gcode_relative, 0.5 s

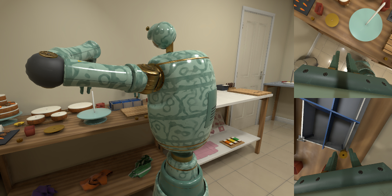R 644 -391 923, 1 1 -100, 100 6 1, 36. L 411 305 1107, 40 0 -92, -24 -97 -10, 22. Base. Camera -253 689 1222, 57 -79 -22, -82 -58 -3

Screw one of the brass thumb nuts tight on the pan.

T1 G91 G1 X-0.3 Y-0.3 Z-0.3 A-0.6 B-0.1 C48.4 S0.0
